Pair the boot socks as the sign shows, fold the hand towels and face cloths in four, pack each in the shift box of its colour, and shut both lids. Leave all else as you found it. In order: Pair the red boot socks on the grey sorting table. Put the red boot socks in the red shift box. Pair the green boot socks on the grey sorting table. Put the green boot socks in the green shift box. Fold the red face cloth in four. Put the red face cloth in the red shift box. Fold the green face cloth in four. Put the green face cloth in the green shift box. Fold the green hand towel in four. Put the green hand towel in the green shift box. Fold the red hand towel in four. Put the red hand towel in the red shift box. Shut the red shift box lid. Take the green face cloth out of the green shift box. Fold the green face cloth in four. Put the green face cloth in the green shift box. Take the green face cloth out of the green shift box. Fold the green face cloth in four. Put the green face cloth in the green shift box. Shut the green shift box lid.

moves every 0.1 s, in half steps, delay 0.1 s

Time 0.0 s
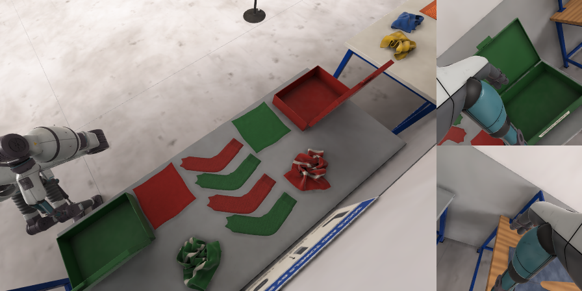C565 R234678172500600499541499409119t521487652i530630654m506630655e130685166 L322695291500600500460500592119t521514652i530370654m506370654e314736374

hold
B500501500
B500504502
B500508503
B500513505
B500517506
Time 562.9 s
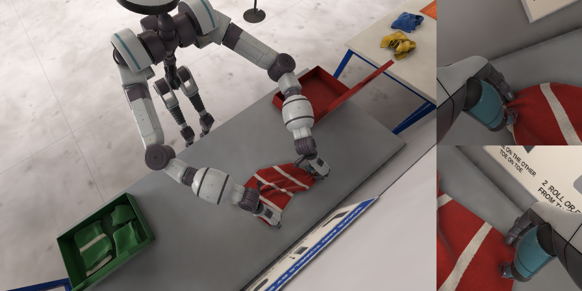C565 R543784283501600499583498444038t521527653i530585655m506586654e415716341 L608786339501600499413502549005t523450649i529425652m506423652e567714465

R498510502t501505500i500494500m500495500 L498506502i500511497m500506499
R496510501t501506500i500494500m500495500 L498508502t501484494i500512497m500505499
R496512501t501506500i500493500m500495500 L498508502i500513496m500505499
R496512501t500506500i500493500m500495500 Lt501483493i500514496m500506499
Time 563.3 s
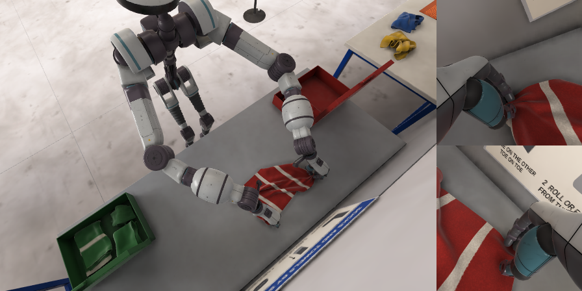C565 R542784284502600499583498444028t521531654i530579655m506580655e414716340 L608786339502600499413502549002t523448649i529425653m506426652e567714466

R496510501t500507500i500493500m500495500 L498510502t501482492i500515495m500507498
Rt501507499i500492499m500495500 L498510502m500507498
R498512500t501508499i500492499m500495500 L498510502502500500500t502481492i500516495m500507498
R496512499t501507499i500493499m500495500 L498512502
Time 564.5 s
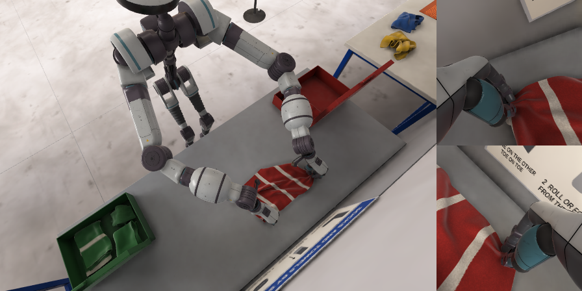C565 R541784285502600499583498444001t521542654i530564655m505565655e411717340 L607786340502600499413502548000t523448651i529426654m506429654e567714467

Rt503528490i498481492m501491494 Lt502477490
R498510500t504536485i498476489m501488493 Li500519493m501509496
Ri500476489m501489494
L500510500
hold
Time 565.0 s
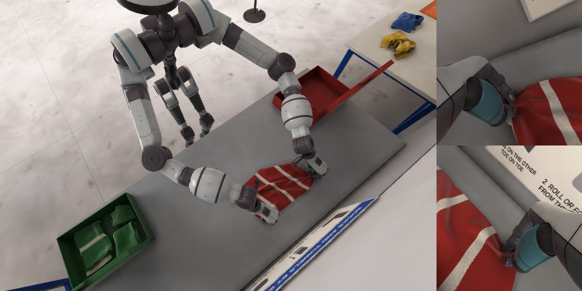C565 R541784285502600499583498444000t521544654i529563655m505563654e411717340 L607786340502600499413502548000t524448651i530426654m506429654e567714467

hold
R498502500500502500500 L498504502502502500500
R498494500500504500500 L497494504502504500500
R496482501500504500500 L499484504502506500500
R494472503500504500500 L499472506500506502500i499519493
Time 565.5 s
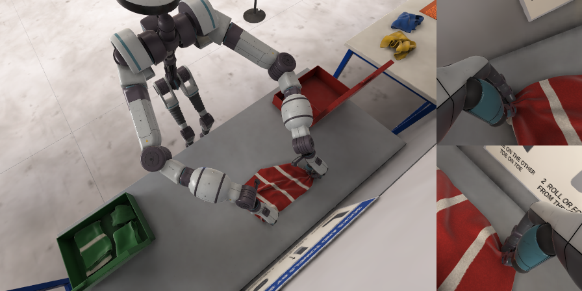C565 R540784285502600499582498442000t521544654i529563655m505563654e410717339 L606785340502600500413502550000t524448651i530426654m506430654e568713468

R492468503502504502500 L497466506500506502500
R492470503502506502500 L497468508500506502500m500509496
R494470503502506500500 L499470506502506502500t501476489
R494474503502506500500 L499472506502508502500i499519492
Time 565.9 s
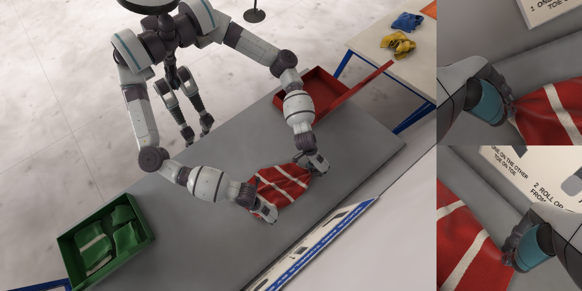C565 R539776286501600499579499439000t521544654i529563655m505563654e407714338 L606778342501600500416501554000t524449651i530426654m506430653e570710471

R494474503 L497474506
R494478503500504502500 L499476506500506500500e509482509
R496482503 L499482504e507484505
R498488502502502502500 L500486502502502502500
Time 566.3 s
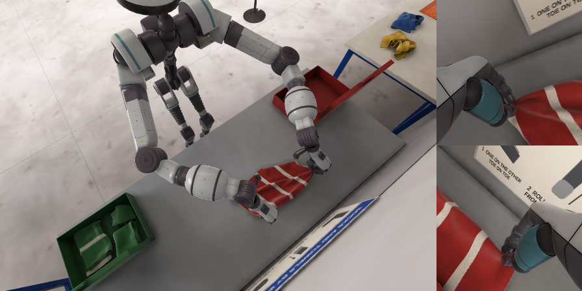C565 R537771287501600499577499437000t521544654i529563655m505563654e406712337 L606772343501600500418501558000t523449651i529426654m506430653e572707473

L498500502502502502500
hold
hold
hold
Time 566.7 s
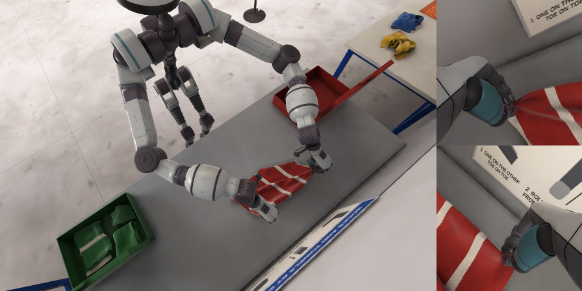C565 R537770287500600500577500436000t521544654i529563655m505563654e406712337 L606771343500600501419500559000t523449651i529426654m506430653e572707473

hold
hold
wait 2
R500500500
hold
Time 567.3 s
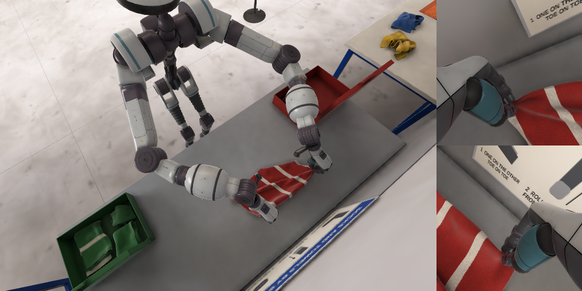C565 R537770287500600500577500436000t521544654i529563655m505563654e406712337 L606771343500600501419500559000t523449651i529426654m506430653e572707473

hold
hold
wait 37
R494488503500502500500 L496488503
R485474506 L489474507500502500500
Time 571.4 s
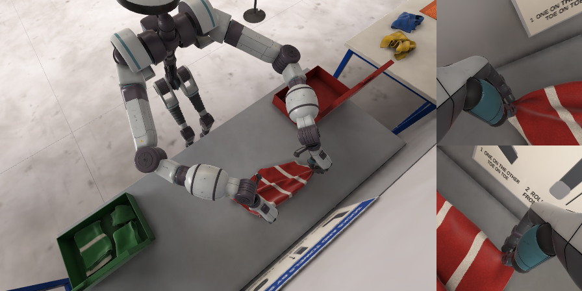C565 R537770287500600500577500436000t521544654i529563655m505563654e406712336 L605771343500600501419499559000t523449651i529426654m506430653e572707474

R478458511498504498500e470484486 L483458510500506500500
R474452517500506500500e466480485 L478450513500508500500
R469450518500506500500e465482487 L476448515500508500500
R470450516500504500500e465484489 L474448515500506500500
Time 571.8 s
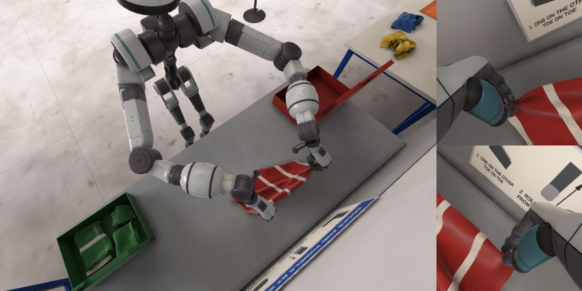C565 R531760290501600499574499433000t521544653i529563655m505563654e398708334 L601760345500600500422500563000t523449651i528426654m506430653e575703478

R468452516502504500500e465482489 L474452517500506502500
R467454520502506500500 L472454516500508502500
R467452520500506502500 L471452518500508500500
R465454520500506502500 L469452520500508500500
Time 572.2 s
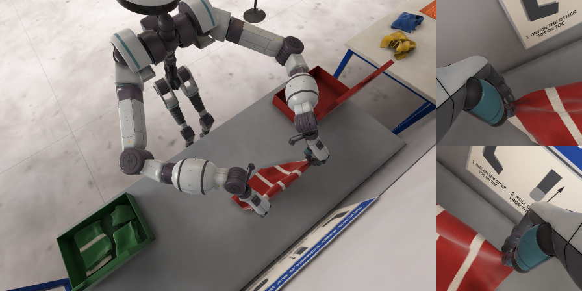C565 R525751293501600499572499430000t520544653i529563655m505563654e390705332 L596751349500600500425500566000t523449651i528426654m506430653e577700483

R465454522502506500500 L469454520502508502500
R463458523 L469456520502506502500e510478517
R463460523502504502500 L465458520500506500500e510478517
R461460523502506502500 L465460522500506500500e508482519
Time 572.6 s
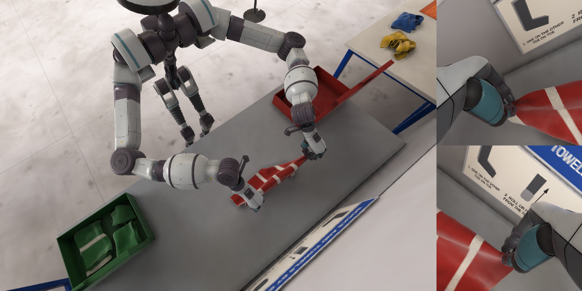C565 R517741298501600499569499428000t520544653i529563655m505563654e383702330 L589742353500600500428500570000t524449651i528426654m506430653e579696488

R462458525 L465460522502506502500
R460458525500504500500t505534486 L463460523502506502500
R460464525502504502500 L462464525
R458464525502504502500e466480496 L463464523500504500500
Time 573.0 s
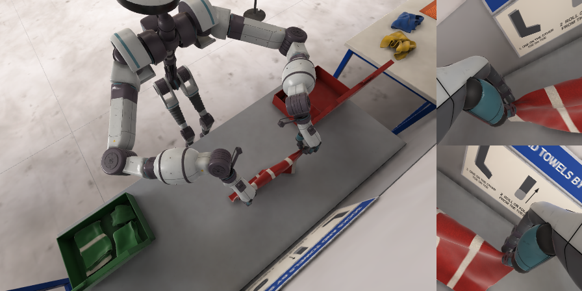C565 R508733303501600499566499425000t520544653i529563655m505563654e375699330 L580733358500600500431500573000t524449651i528426654m506431653e581693491

R460464529502504502500e466478498 L461466523500506500500
R458468531502506500500e466484500 L460468527502506500500
R458470531500506500500e466486500 L462466529502506500500
R457474533500504502500 L460472531502506502500
